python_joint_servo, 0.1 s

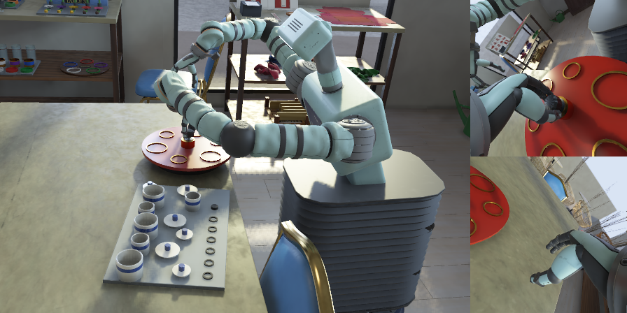R joints 129 106 -93 119 -113 73 -161, 558 -333 151, 0 0 -100, 100 9 0, 57, tips 13 4 105, 17 74 105, 3 74 105. L joints 112 31 -65 69 149 -95 -31, 557 -73 93, 0 0 -100, 52 85 0, 28, tips 11 -18 105, 17 -61 105, 3 -59 105. Torso joints 66. Base. Camera 676 1303 765, -17 -86 -48, -99 16 7
right.servo_j([2.253, 1.857, -1.615, 2.084, -1.978, 1.277, -2.809])
right.gripper.move(0.057)
right.move_thumb(0.013, 0.004, 0.105)
right.move_index(0.017, 0.074, 0.105)
right.move_middle(0.003, 0.074, 0.105)
left.servo_j([1.958, 0.544, -1.140, 1.208, 2.595, -1.662, -0.539])
left.gripper.move(0.028)
left.move_thumb(0.011, -0.018, 0.105)
left.move_index(0.017, -0.061, 0.105)
left.move_middle(0.003, -0.059, 0.105)
torso.move(0.066)
base.move(0.000, 0.000, 0.000)

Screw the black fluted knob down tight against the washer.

right.servo_j([2.254, 1.858, -1.615, 2.085, -1.977, 1.278, -2.809])
right.move_thumb(0.013, 0.004, 0.104)
left.servo_j([1.950, 0.630, -1.167, 1.368, 2.426, -1.440, -0.333])
left.gripper.move(0.036)
left.move_thumb(0.012, -0.014, 0.105)
left.move_index(0.017, -0.065, 0.105)
left.move_middle(0.003, -0.064, 0.105)
